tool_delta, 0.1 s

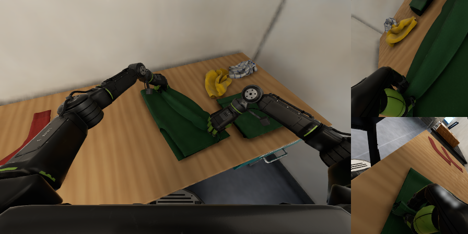R 191 544 297, 0 100 1, -92 0 -39, 0, tips 16 44 122, 20 59 125, 4 59 125, -13 54 122, -28 56 110. L -87 554 581, -9 97 22, -91 1 -40, 0, tips 16 -44 122, 20 -60 125, 4 -58 125, -13 -54 122, -28 -56 109. Base. Head 0 54. Camera 1388, 0 81 58, 100 0 0

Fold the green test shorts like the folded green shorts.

R501500504500500500500t502522489i500484494m501492496r500499500l500501500 L500500501500500500501t502478489i500516494m500508497r500500500l500500500 B500500500
